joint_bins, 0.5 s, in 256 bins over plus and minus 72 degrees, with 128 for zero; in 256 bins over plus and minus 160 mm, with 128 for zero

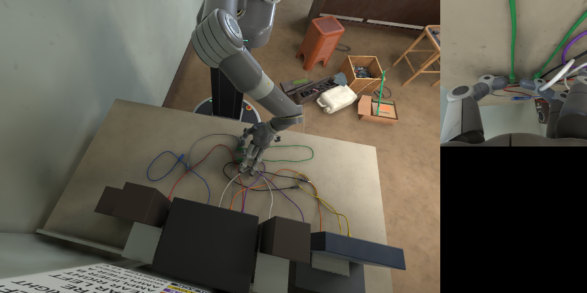R joints -4 79 43 108 111 -93 -55, 466 167 14, 24 -53 -81, 96 25 12, 22, tips 0 -23 158, 30 125 157, 0 22 160, -30 125 156. Torso joints 898. Base. Camera 876 158 863, -42 -10 -90, -22 98 0

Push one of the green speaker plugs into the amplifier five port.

127 129 127 127 128 128 128 26 128 133 128 128 128 128 128 124 128 128 128 128 128 128 128 128
